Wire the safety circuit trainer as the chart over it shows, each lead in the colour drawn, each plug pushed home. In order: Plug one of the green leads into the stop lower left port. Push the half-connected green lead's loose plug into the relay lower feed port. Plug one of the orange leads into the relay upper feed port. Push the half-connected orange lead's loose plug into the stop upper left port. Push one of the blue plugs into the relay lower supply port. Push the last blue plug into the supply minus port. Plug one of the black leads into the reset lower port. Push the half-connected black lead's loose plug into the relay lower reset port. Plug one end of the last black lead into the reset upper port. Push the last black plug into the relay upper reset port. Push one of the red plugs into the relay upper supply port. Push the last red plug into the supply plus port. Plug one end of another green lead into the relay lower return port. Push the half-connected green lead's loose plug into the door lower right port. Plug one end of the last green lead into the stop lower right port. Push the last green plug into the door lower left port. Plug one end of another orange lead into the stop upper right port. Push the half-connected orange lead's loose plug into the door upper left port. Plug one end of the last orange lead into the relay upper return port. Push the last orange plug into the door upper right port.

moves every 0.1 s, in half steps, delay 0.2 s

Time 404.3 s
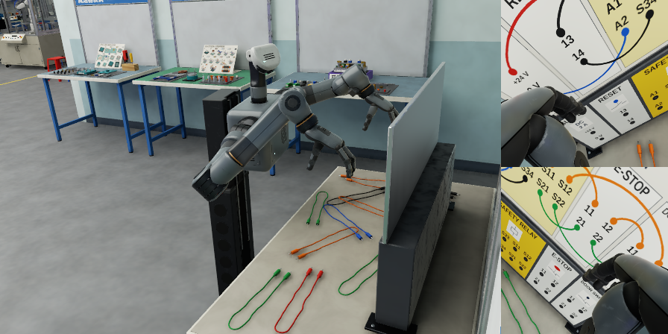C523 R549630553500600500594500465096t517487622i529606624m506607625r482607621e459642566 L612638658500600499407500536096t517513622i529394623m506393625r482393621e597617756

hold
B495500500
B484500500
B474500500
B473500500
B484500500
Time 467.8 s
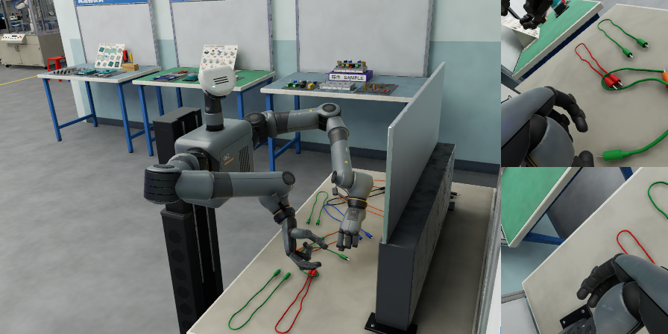C523 R533678513584524452456582463036t517520624i526573624m506573625r487540567e438616509 L566714577500600500543500590012t517474607i526433608m506456574r487460566e567632678

R499498506
L500498500500500500500
R500500500500498500500
hold
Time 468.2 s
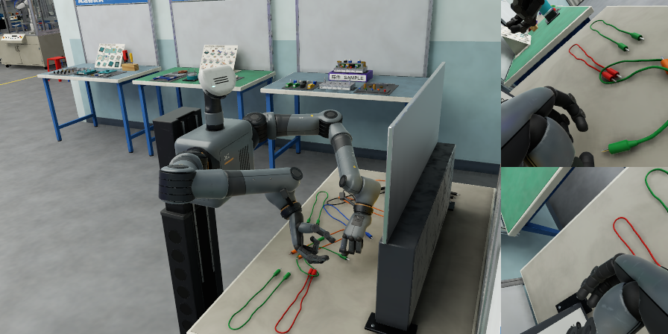C523 R539678521586524455457582461036t517520624i526573624m506573625r487540567e445616509 L569717575500600499551501586014t517475607i526432609m506456575r487460567e567636675

hold
hold
hold
hold
L501500502
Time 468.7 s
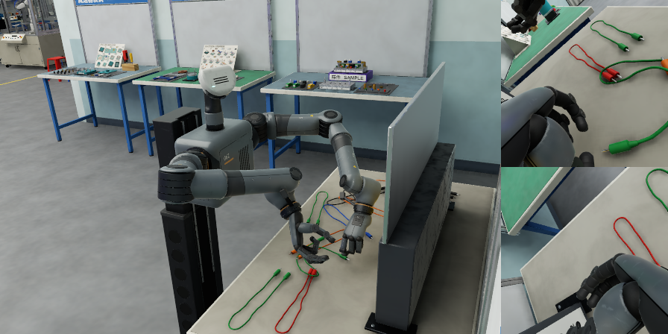C523 R539678521587524456457582461036t517520624i526573624m506573625r487540567e445616509 L569717575500600500551501586014t517475607i526432609m506456575r487460567e567636675

hold
hold
hold
L493516508
L484532515502502499500
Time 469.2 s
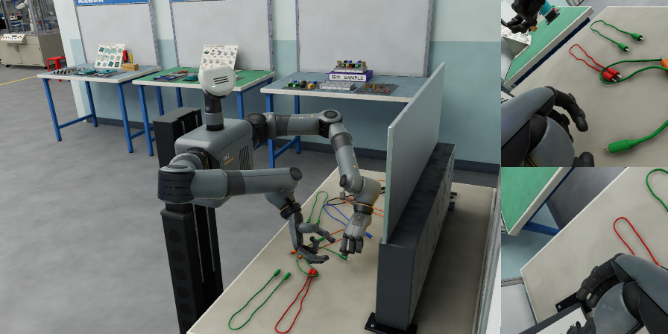C523 R539678521587524456457582461036t517520624i526573624m506573625r487540567e445616509 L569717575500600499551501586014t517475607i526432609m506456575r487460567e567636675

L484542518
L486544514
L492538509
L497526502e499510496
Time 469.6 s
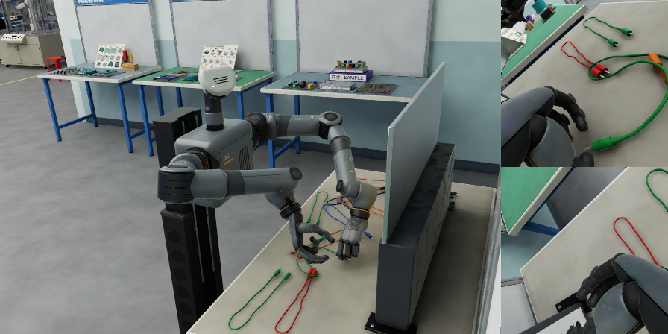C523 R539678521587524456457582461036t517520624i526573624m506573625r487540567e445616509 L566724578500600500552500586014t517475607i526432609m506456575r487460567e567638676

L500512500e501500494
Re498498501
Lt500500501
hold
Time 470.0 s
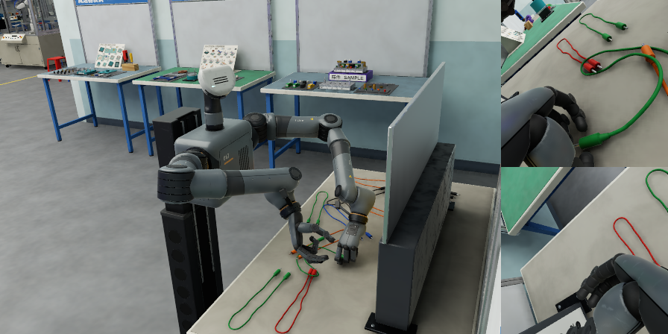C523 R539678521587524456457582461036t517520624i526573624m506573625r487540567e445616509 L566728578500600500552500586014t517475607i526433608m506456575r487460567e567640675

R500502500 Lt500498501i500501501
Lt500495501i500504501
hold
Li500504500
Lt500498500i500504500
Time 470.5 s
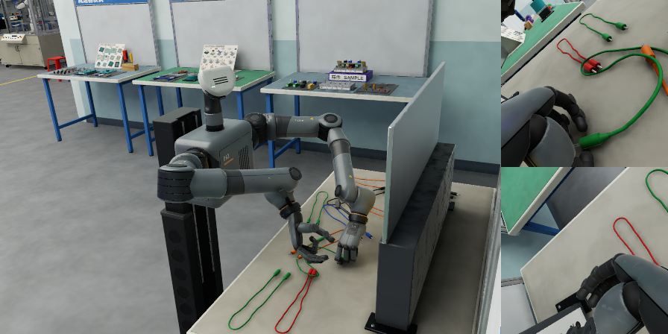C523 R539678521587524456457582461036t517520624i526573624m506573625r487540567e445616509 L566728578500600500552500586013t518474607i526433608m506456575r487460567e567640675

Li500504500
Lt500499501i500504501
L498508501t500498501i500504501
Lt500497501i500504501
